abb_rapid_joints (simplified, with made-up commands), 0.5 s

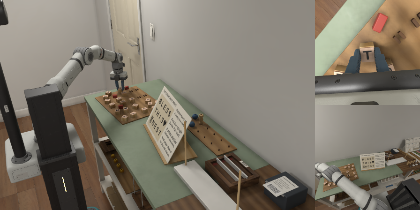R joints 48 64 52 -1 63 -10, 548 -538 39, 0 -1 -100, -60 -80 1, 27. Torso joints 546. Base. Camera -1479 51 978, 82 -35 -46, -42 -91 -5
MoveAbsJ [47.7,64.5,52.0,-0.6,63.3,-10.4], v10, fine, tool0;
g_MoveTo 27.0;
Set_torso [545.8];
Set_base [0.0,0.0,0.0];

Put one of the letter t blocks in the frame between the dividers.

MoveAbsJ [51.0,57.4,56.6,-0.1,65.8,-11.3], v150, fine, tool0;
g_MoveTo 0.0;
Set_base [0.2,0.0,0.0];
